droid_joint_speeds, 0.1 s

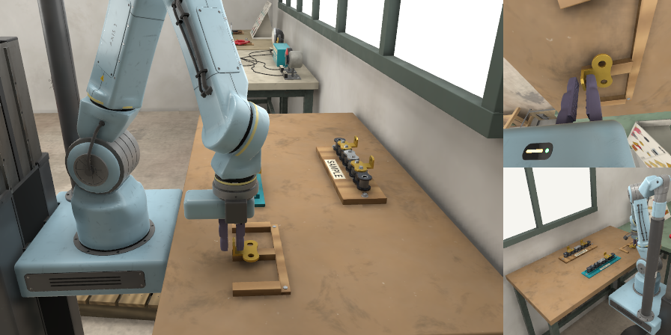R joints 9 17 -37 134 7 40 21, 318 -221 32, -1 0 -100, 100 0 -1, 13. Torso joints 461. Camera 316 -816 422, 4 92 -40, 100 -5 0

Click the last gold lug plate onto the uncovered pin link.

[0.02, 0.00, 0.00, 0.02, 0.01, -0.02, -0.02, 0.82, 0.000]
